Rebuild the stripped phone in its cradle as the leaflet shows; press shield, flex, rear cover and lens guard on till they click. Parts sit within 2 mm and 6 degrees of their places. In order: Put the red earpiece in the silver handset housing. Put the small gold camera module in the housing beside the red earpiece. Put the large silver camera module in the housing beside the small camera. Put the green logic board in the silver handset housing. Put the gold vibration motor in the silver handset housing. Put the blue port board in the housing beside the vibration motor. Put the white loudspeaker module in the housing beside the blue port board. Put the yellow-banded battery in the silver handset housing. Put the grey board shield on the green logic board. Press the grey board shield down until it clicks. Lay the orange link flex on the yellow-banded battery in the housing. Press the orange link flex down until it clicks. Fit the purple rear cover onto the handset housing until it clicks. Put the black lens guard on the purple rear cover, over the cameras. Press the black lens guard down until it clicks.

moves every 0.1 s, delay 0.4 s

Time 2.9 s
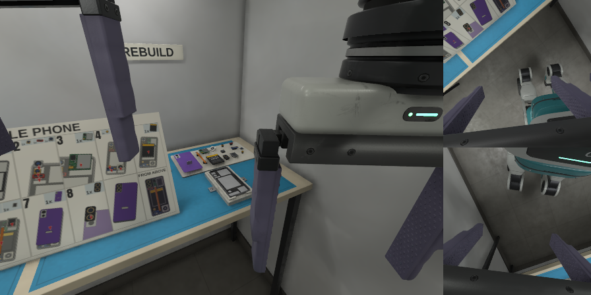C526 R523551281500600500400500504128e596497264 L455527293500600500600500496128e399485251 E503526

hold
R500498500 L500498500
R500494500e500494500 L500494500e500494500
R500488500e500487500 L500488500e500487500
R500483500e500482500 L500483500e500482500
R500478500e500480500 L500478500e501480500
R500475500e499479500 L500475500e502479500
R500476500e499479500 L500476500e501479500
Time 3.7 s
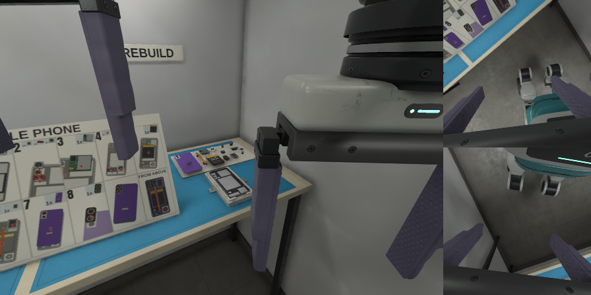C526 R523551281500600500400500504128e595498264 L455526293500600500600500496128e399486251 E503526

R500479500e500479500 L500479500e500480500
R500480500e500479500 L500480500e500480500
R500480500e500480500 L500480500e500480500
R500481500e500480500 L500481500e500480500
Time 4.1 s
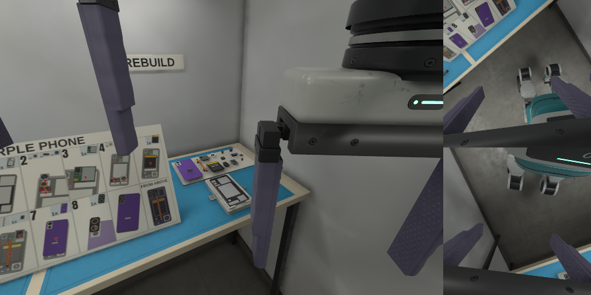C526 R523549281500600500400500504128e595498264 L455525293500600500600500496128e400486251 E503526

R500481500e500480500 L500481500e500480500
R500480500e500480500 L500480500e500480500
R500480500e500480500 L500479500e500480500
R500480500e500480500 L500480500e500480500
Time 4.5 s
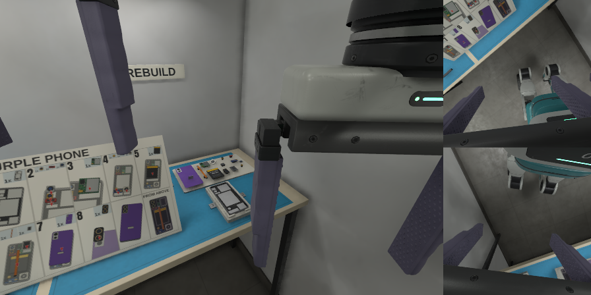C526 R523549281500600500400500504128e595498264 L455525293500600500600500496128e400486251 E503526

R500481500e500480500 L500481500e499480500
R500481500e500480500 L500481500e499480500
R500480500e500480500 L500480500e500480500
R500481500e500481500 L500481500e500480500
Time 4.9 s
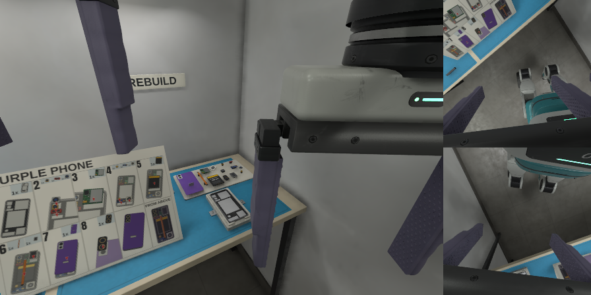C526 R523549281500600500400500504128e595497264 L455525293500600500600500496128e400485251 E503526

R500482500e501481500 L500482500e499481500
R500485500e501482501 L500485500e498481500
R500490500e501486501 L500490500e498485500
hold
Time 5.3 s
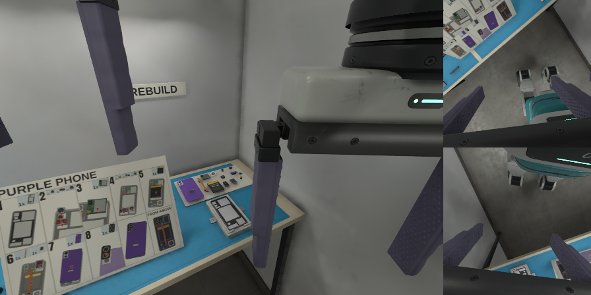C526 R523549281500600500400500504128e595498264 L455525293500600500600500496128e400486251 E503526

hold
hold
hold
hold
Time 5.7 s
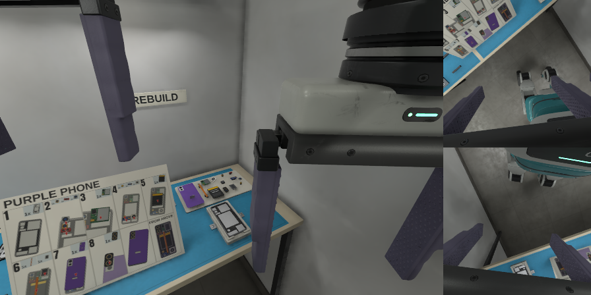C526 R523551281500600500400500504128e595497264 L455527293500600500600500496128e399485251 E503526

R500499500
B502500505
B507500514
B512500525
B517501535
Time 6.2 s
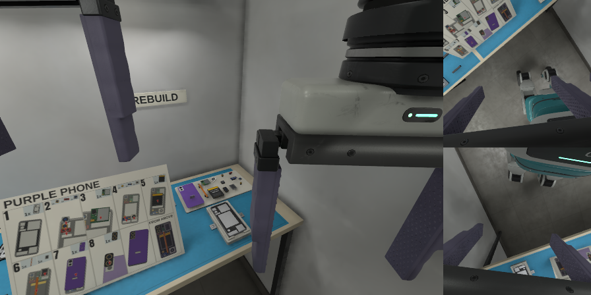C526 R523551281500600500400500504128e596497264 L455527293500600500600500496128e399485251 E503526

R499500501 L499500501 B521501544
B525501552
L499500500 B529501559
B532502565
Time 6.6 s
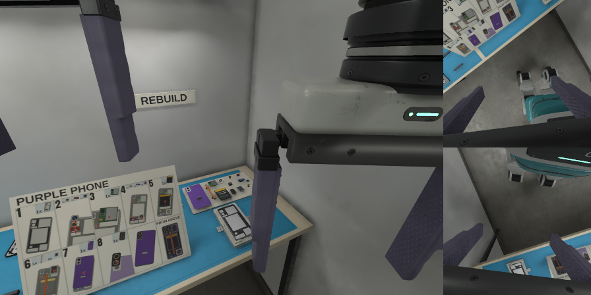C526 R523551281500600500400500504128e596497262 L455527293500600500600500496128e400485251 E503526

B534502571
B536503575
R499500500 B537503577
B537503578
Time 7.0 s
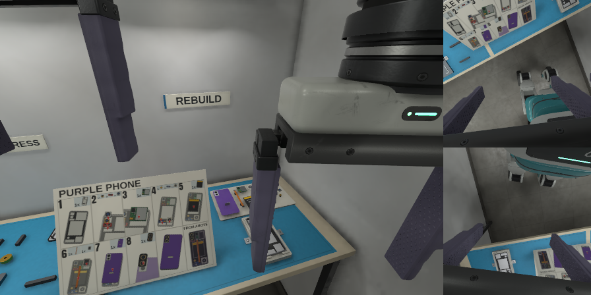C526 R523551281500600500400500504128e596497260 L455526293500600500600500496128e400485251 E503526

B537503579
B537503577
B536502574
B534502570
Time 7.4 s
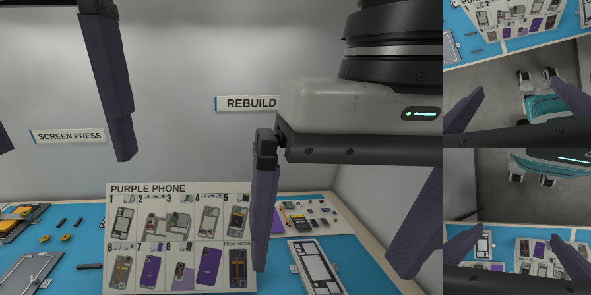C526 R523551281500600500400500504128e597497259 L455527293500600500600500496128e400485251 E503526

B531502565
B528502559
B524501552
B520501543
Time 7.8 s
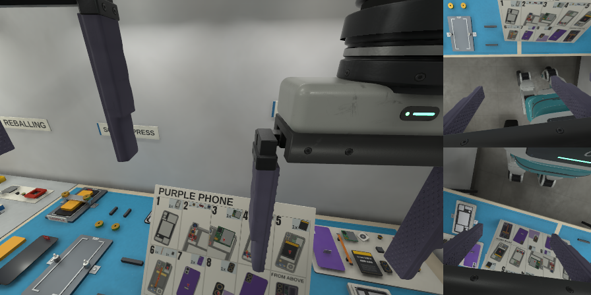C526 R523551281500600500400500504128e597497260 L455527293500600500600500496128e400485251 E503526

B516500534
B512500524
R501500499 L501500500 B507500514
hold
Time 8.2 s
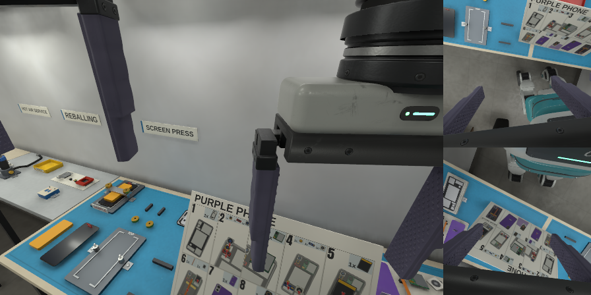C526 R523551281500600500400500504128e595497264 L455527293500600500600500496128e399485250 E503526

hold
B500500500
E489504
E465512
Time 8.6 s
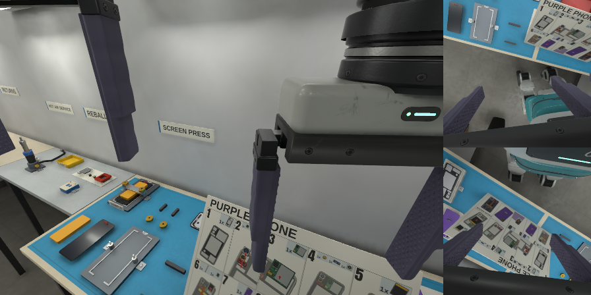C526 R523551281500600500400500504128e595497264 L455527293500600500600500496128e399485250 E503526

E431523
E400534
E377542
E368545
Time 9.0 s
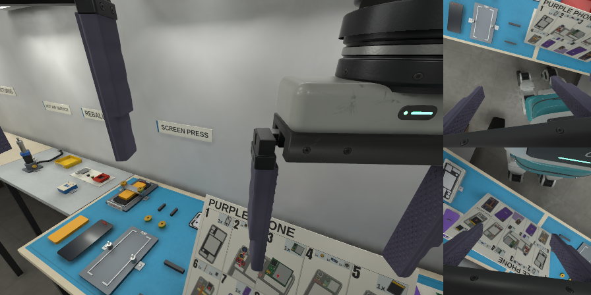C527 R521551282500600500400500499128e594497269 L452526291500600500600500501128e398485246 E500527

E373544
E392537
E424526
hold
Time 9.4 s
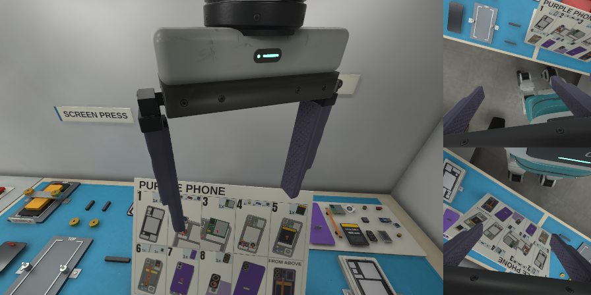C535 R497548287500600500409500460128e569494304 L430523269500600500591500540128e399481206 E477535

hold
hold
hold
hold
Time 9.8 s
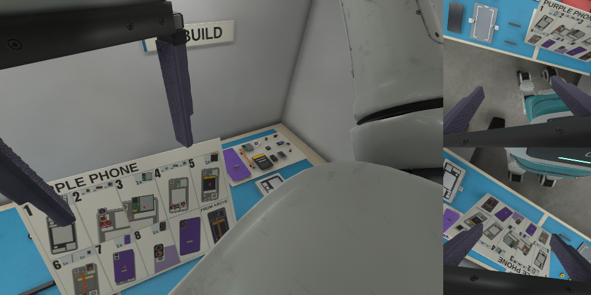C543 R471544282500600500435500424128e529490329 L419520237500600500565500576128e417478166 E451543

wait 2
R504503506500505500460
R508507515500510500460
R515512527500512500460
R521516537501514500460e534518517
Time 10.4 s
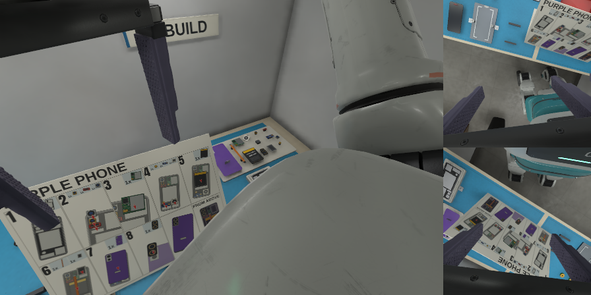C544 R469544281500600500438500422128e525490330 L419519234500600500562500578128e420478164 E449544

R525519545501516501460e542523517
R528521549501517501460e546529516
R529523551501518500460e545533513
R529523552501519499460e543534509
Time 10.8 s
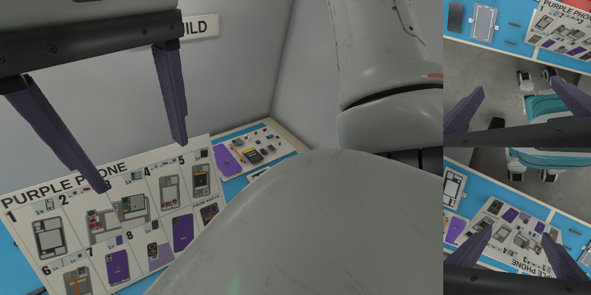C544 R474548290500600500427500432088e531493334 L419519234500600500562500578128e420478164 E449544

R529522552502520499467
R529523551502521500500
R529523551502522500500
R529522552502522499500
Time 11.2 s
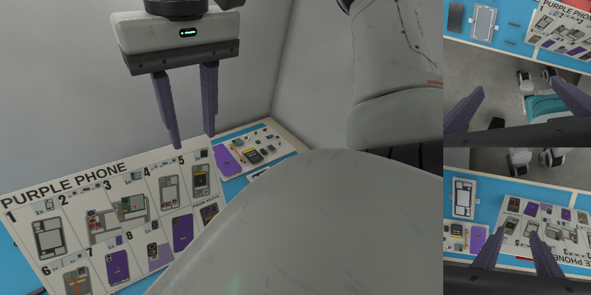C544 R486558312499600501411499454038e551506341 L419519234500600500562500578128e420478164 E449544

R528523553502522499500
R528523553502523499500
R529524552502523499500
R528525551503523499500
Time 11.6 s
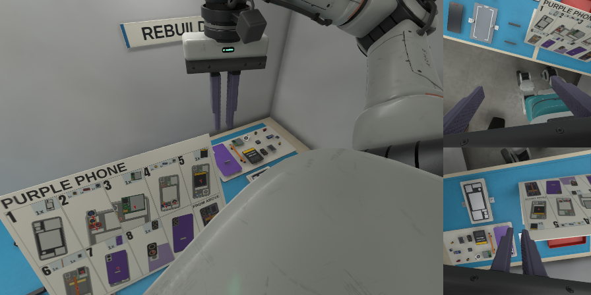C544 R498568334499600502401499485015e568522342 L419520234500600500562500578128e420478164 E449544

R528526551503523499500
R528526551502523499500
R527527551502522499500
R527528551502521499500
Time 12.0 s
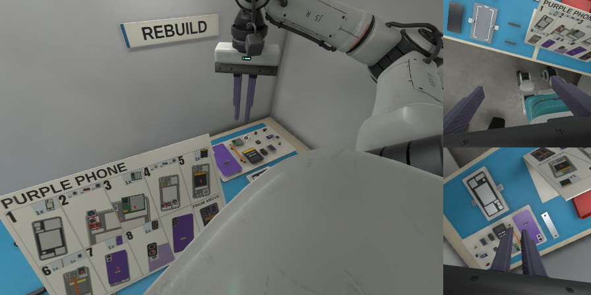C544 R512580359501600504403500523015e580536338 L419519234500600500562500578128e420478164 E449544

R527528551502521500500
R527528551503520499500
R527528551503519499500
R526528551502517499500e480491511
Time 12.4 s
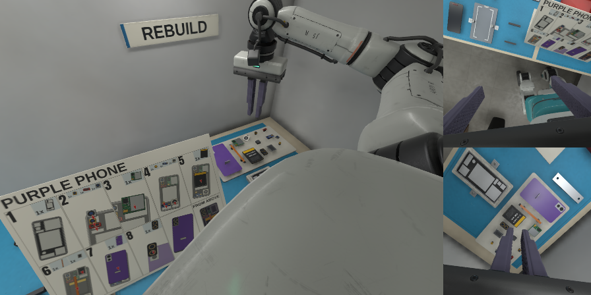C544 R523591379504600504414501551015e582539336 L419519234500600500562500578128e420478164 E449544

R525530549502516499500
R522531545502515499500
R517531535502513499500
R511528525502510500500
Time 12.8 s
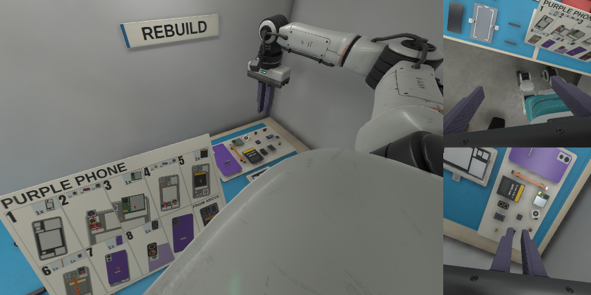C544 R535604400506600504433501574015e579539338 L419520234500600500562500578128e420478164 E449544

R505522515502506500500
R501515508
R499507503
R498502501
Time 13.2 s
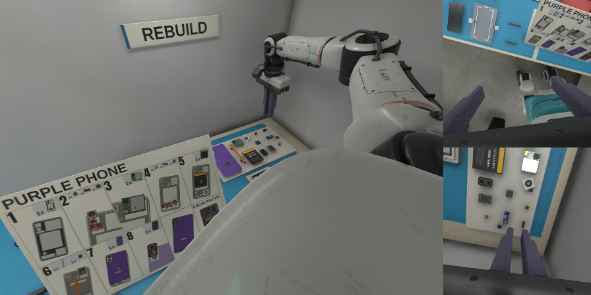C544 R545618417508600503450502587015e567537345 L419520234500600500562500578128e420478163 E449544

R499500501
hold
hold
R499507501
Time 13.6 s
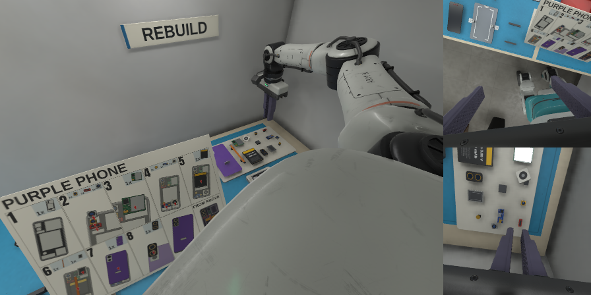C544 R546623419508600503453501588015e561540347 L419520234500600500562500578128e420478163 E449544

R499515502
R499525503500499500500
R499530504
R500528503
R501522502
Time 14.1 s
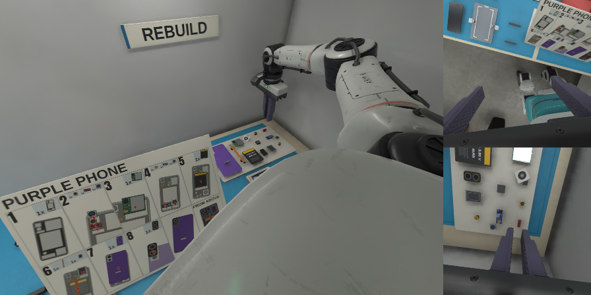C544 R545625420508600504453500588015e560540347 L419520234500600500562500578128e419478164 E449544

R501515501
R501509501
R500504500
R500501500
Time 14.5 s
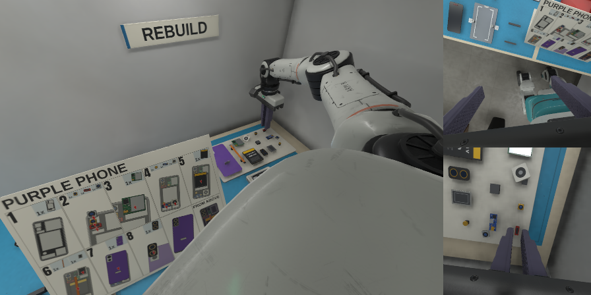C544 R545637421508600504453501588015e554546348 L419520234500600500562500578128e420478163 E449544

hold
hold
hold
R500500500500500500493
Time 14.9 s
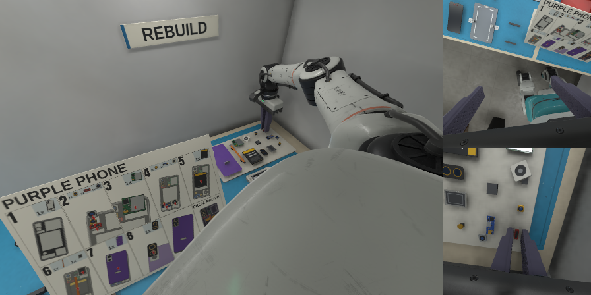C544 R545641421508600504452500588015e552549348 L419520234500600500562500578128e420478163 E449544

hold
hold
hold
R500500500500500500497
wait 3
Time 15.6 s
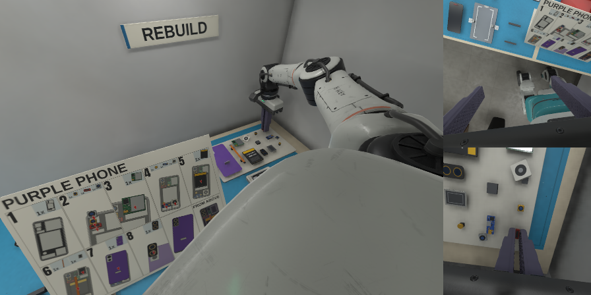C544 R545641421508600504452500588007e552549348 L419520234500600500562500578128e420478163 E449544

R500494500
R499487497
R497484486
R495484474500500501500
R493487463
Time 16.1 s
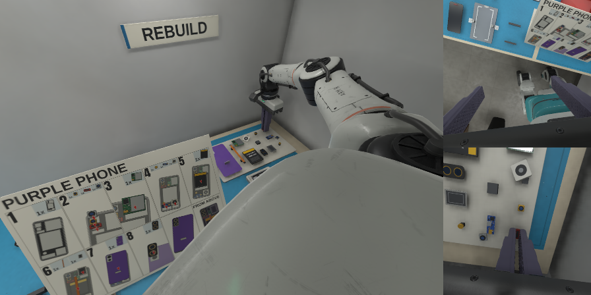C544 R545641421508600504452500588007e552549348 L419520234500600500562500578128e420478163 E449544

R491493455499500501500
R489498449
R488500445498500501500
R488500443498500502500e532508478
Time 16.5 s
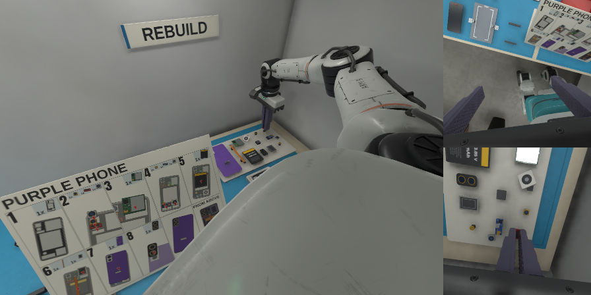C544 R544634415508600504453500588007e564543346 L419520234500600500562500578128e420478163 E449544

R488500443e527509477
R488500442498499501500e523508480
R487501442497499501500
R489502443497500501500
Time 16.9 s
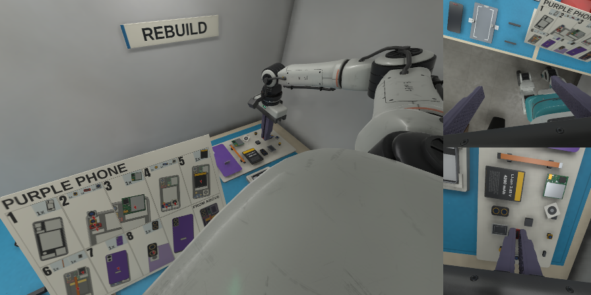C544 R540632391506600504453499588007e586543334 L419520234500600500562500578128e420478164 E449544

R490502446498500501500
R491504453498500501500
R493506463498500501500e506502493
R495508475e504503496
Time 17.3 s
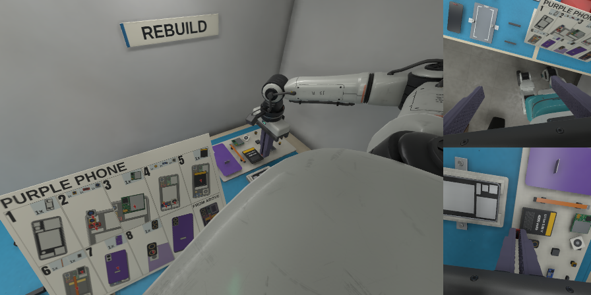C544 R535631369504600503452499588007e593544328 L419519234500600500562500578128e420478164 E449544

R497510487499500501500
R499508495
R500504498
R500501500
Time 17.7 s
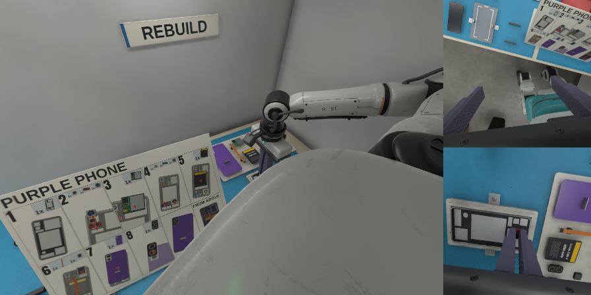C544 R531633349503600502453500588007e597545323 L419519234500600500562500578128e420478164 E449544

hold
hold
hold
R500502500
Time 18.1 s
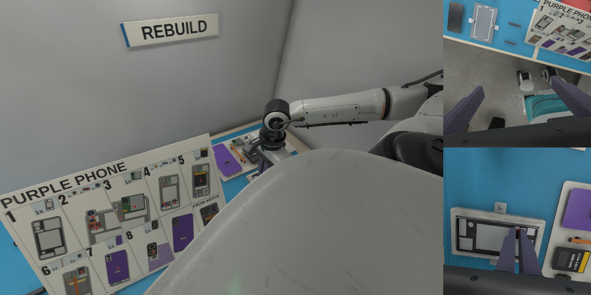C544 R531636345502600501453500588007e597545323 L419519234500600500562500578128e420478164 E449544

R500505500
R501506500
R501505500
R500504500
hold
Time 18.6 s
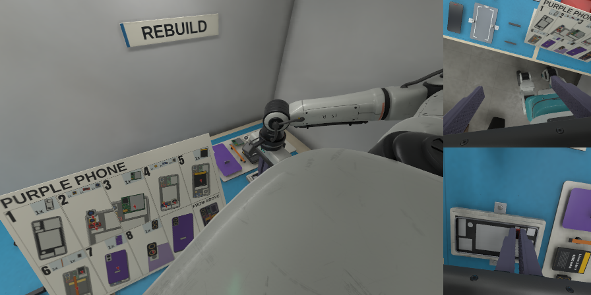C544 R531637346502600501453500588007e597545323 L419519234500600500562500578128e420478164 E449544

R500501500
hold
hold
R500500499
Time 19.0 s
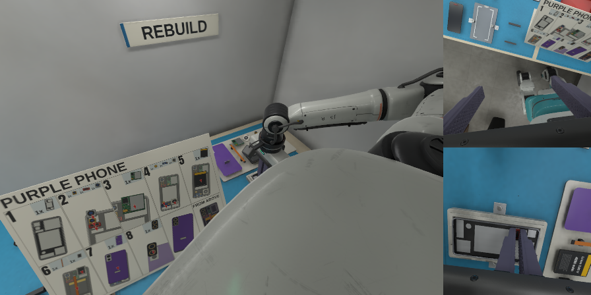C544 R531639346502600501453500588007e596545324 L419519234500600500562500578128e420478164 E449544

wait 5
R501500501
hold
hold
hold
R500500500500500500505
hold
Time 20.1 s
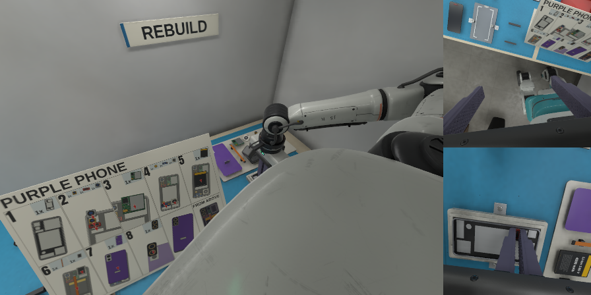C544 R531639345502600501453500588007e597545324 L419519234500600500562500578128e420478164 E449544

hold
hold
hold
hold
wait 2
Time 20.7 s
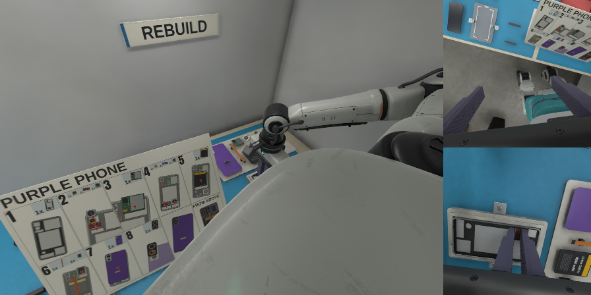C544 R531639346502600501453500588012e597545324 L419519234500600500562500578128e420478164 E449544

R500493500
R500484503
R501475513
R502471525500499500504
R502478542
R503488555499500500500
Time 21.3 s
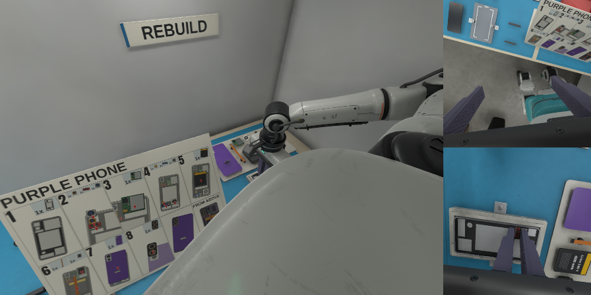C544 R531637346502600501453500588012e597545323 L419519234500600500562500578128e420478164 E449544

R504496561
R504499562
R504500562501500501500
R504501561
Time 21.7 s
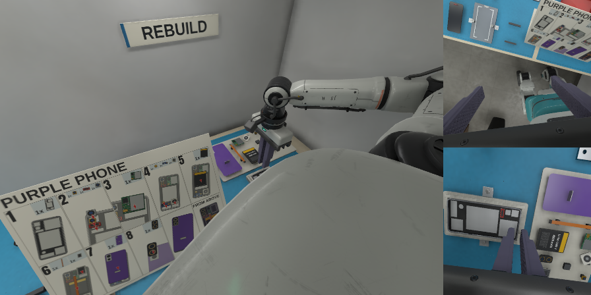C544 R532626360502600501452500588013e597545324 L419519234500600500562500578128e420478164 E449544

R504501560
R504501557e459492524 Le499500500
R503500548501500500500
R502499539
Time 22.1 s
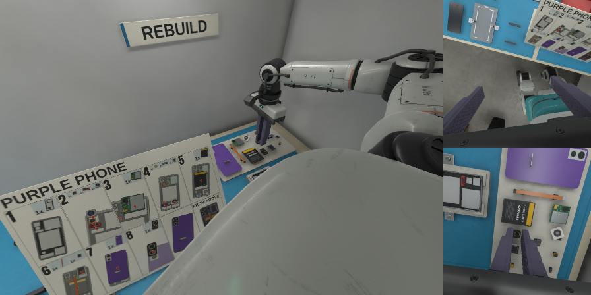C544 R533626387501600499452501588016e586542334 L419519234500600500562500578128e420478164 E449544

R503502526
R502501517
R501501508
hold
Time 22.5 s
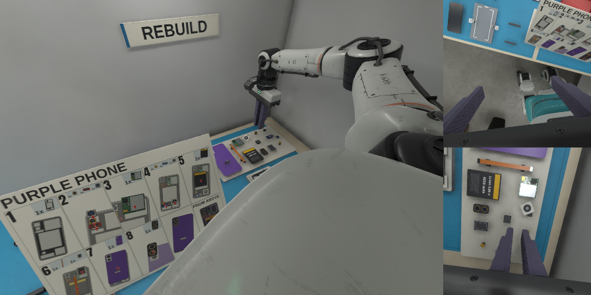C544 R534626411500600499452501588016e565540345 L419519234500600500562500578128e420478164 E449544

R501500501
hold
hold
hold
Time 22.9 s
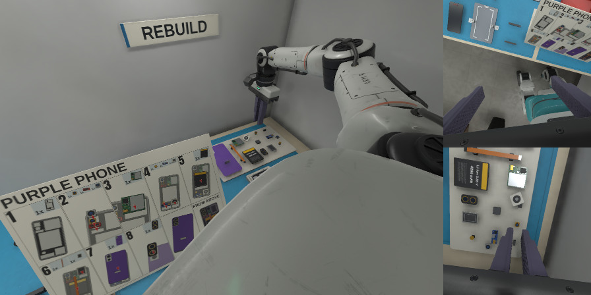C544 R535626416500600500452500588016e560541347 L419519234500600500562500578128e420478164 E449544

R501506500
R501513500
R500519500
R499523500
R500522500
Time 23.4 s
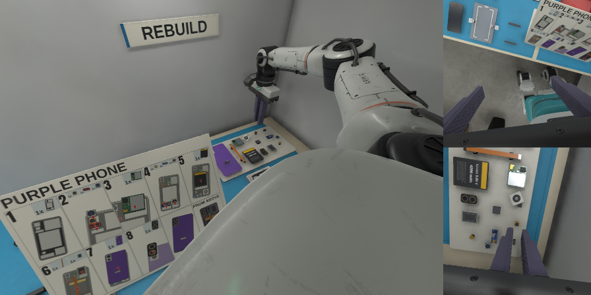C544 R535626416500600500452500588016e560541347 L419519234500600500562500578128e420478164 E449544

R500518500
R500512500
R500507500
hold
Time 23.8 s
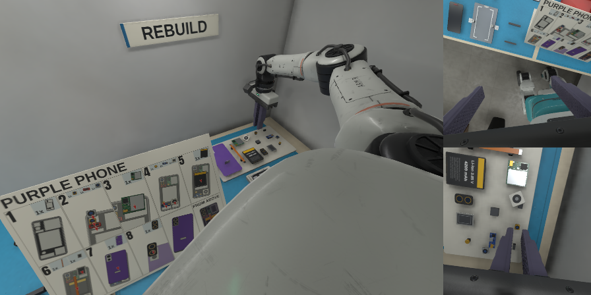C544 R535634416500600500452500588016e557544348 L419519234500600500562500578128e420478164 E449544

hold
R500500500
hold
hold
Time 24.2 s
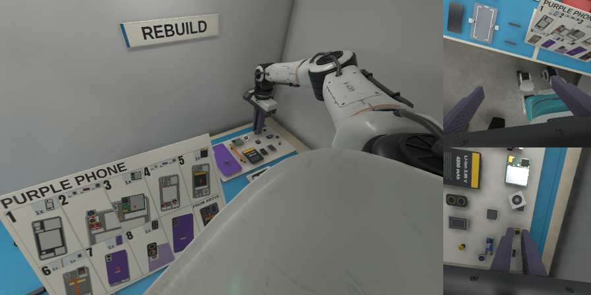C544 R535640416500600500452500588016e555547348 L419519234500600500562500578128e420478164 E449544

R500500500500500500493
hold
hold
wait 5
R500494499
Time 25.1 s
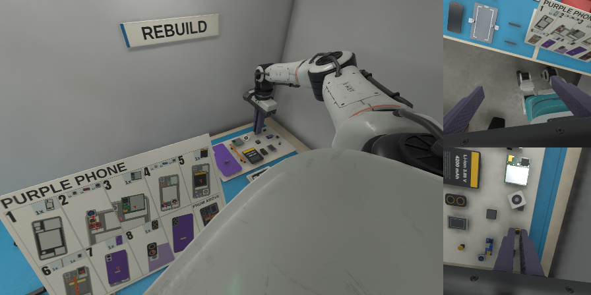C544 R535640416500600500452500588010e555547348 L419519234500600500562500578128e420478164 E449544

R500487496
R499482483
R497483467499500500500
R496488453
R494495444498500500500
R493498440498500499500
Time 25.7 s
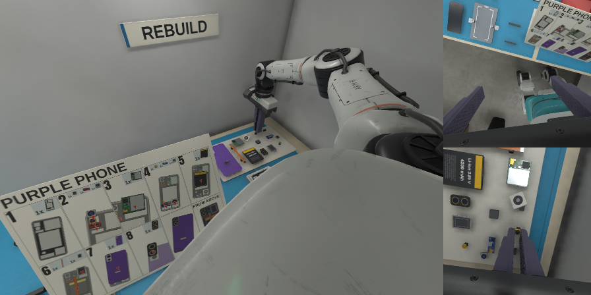C544 R535636414500600500452500588010e558545347 L419519234500600500562500578128e420478164 E449544

R494500440498500499500
R494500439
R495501439497500500500
R495502442497500499500e517506483
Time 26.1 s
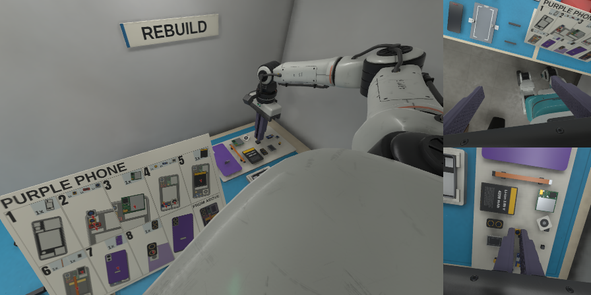C544 R533632393501600499453501588010e577541340 L419519234500600500562500578128e419478164 E449544

R495503447e514506486
R495506456498499499500e509503491
R498510466497499499500
R499511480
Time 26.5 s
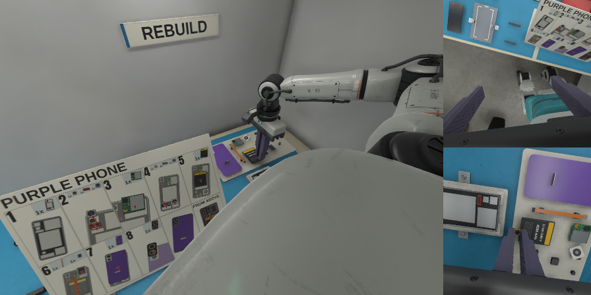C544 R531632367502600498453503588010e590543330 L419519234500600500562500578128e419478164 E449544

R499511491
hold
R500502500
hold
